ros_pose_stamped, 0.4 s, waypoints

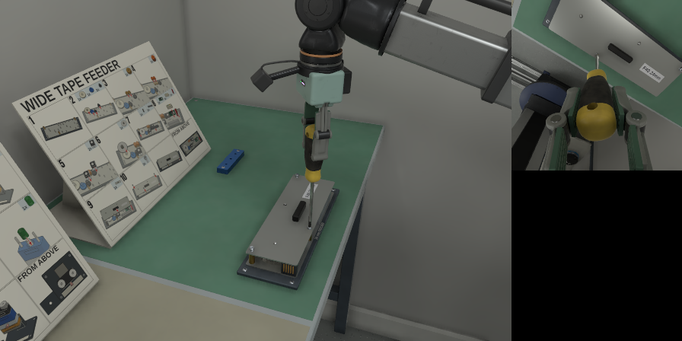R 732 -16 206, 0 0 -100, 57 -82 0, 32. Base. Camera 578 673 561, 30 -81 -50, -94 -35 0
pose: {position: {x: 0.7324, y: -0.0162, z: 0.2061}, orientation: {x: -0.954, y: -0.301, z: 0.002, w: 0.002}}
gripper: {position: 0.0322}
base: {forward: 0.0000, left: 0.0000, turn_left: 0.000}

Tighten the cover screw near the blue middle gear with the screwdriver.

pose: {position: {x: 0.7314, y: -0.0180, z: 0.2030}, orientation: {x: -0.979, y: 0.202, z: -0.001, w: 0.002}}
gripper: {position: 0.0000}
